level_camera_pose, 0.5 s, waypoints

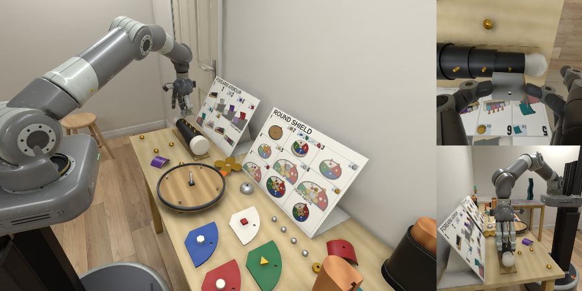R -171 511 1139, -1 100 1, -46 -2 89, 49, tips 0 -38 161, 30 95 176, 0 35 163, -30 95 176. Base. Camera 657, 0 53 85, 100 0 0
R457628535499600501454498589049t500500500i500500500m500500500r500500500 B500500500

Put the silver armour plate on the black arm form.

R451635532498600501453498588034t500503499i500501500m500494498r500501500
